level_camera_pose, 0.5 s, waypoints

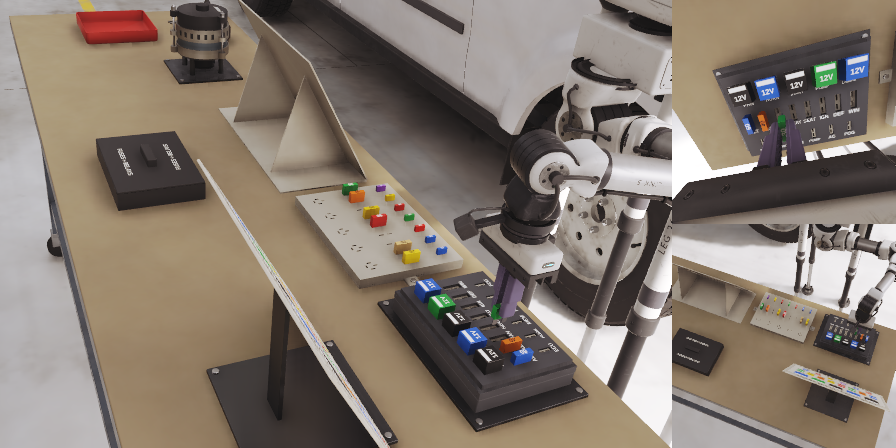R 291 602 801, 0 100 1, -42 -1 91, 8. Base. Camera 687, 5 52 85, 100 -9 0
R573651450500600501458499591008 B500500500

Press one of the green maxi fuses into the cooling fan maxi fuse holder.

R574654448500600500458500591000
